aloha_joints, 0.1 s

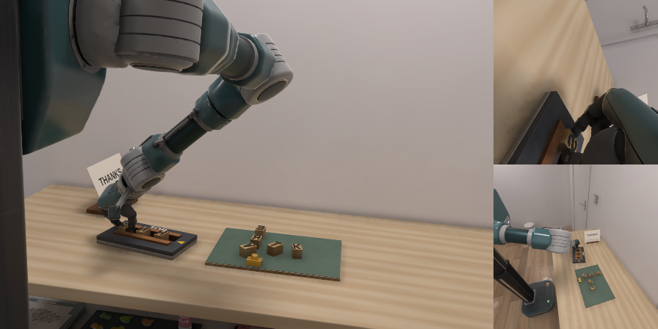R joints 79 15 -129 87 1 -29 56, 561 76 884, 54 -11 -84, 22 98 1, 7, tips 15 32 124, 15 62 125, 7 45 63, -10 42 56, -22 42 51. Torso joints 845. Base. Camera -622 -398 1363, 95 16 -25, 18 -98 5
[1.383, 0.256, -2.252, 1.519, 0.025, -0.502, 0.982, 0.07, 0.015, 0.032, 0.124, 0.015, 0.062, 0.125, 0.007, 0.045, 0.063, -0.010, 0.042, 0.056, -0.022, 0.042, 0.051, 0.845, 0.000, 0.000, 0.000]

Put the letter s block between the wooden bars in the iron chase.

[1.381, 0.258, -2.252, 1.521, 0.024, -0.502, 0.982, 0.00, 0.015, 0.032, 0.123, 0.015, 0.062, 0.125, 0.007, 0.045, 0.063, -0.011, 0.042, 0.057, -0.022, 0.042, 0.051, 0.845, 0.000, 0.000, 0.000]
